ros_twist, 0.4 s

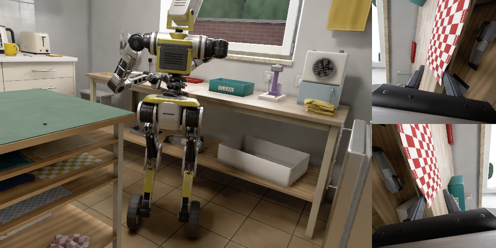R 455 -16 806, 82 -43 -38, 33 -17 93, 44. L 535 141 806, 82 -42 -37, -33 17 -93, 47. Base. Camera -1514 -180 1121, 96 6 -28, 9 -99 8

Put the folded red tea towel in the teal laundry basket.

right_twist: {linear: {x: 0.014, y: -0.006, z: -0.006}, angular: {x: 0.00, y: 0.00, z: 0.00}}
right_gripper: {position: 0.034}
left_twist: {linear: {x: 0.011, y: -0.007, z: -0.002}, angular: {x: 0.00, y: 0.00, z: 0.00}}
left_gripper: {position: 0.034}
cmd_vel: {linear: {x: 0.000, y: 0.000}, angular: {z: 0.000}}
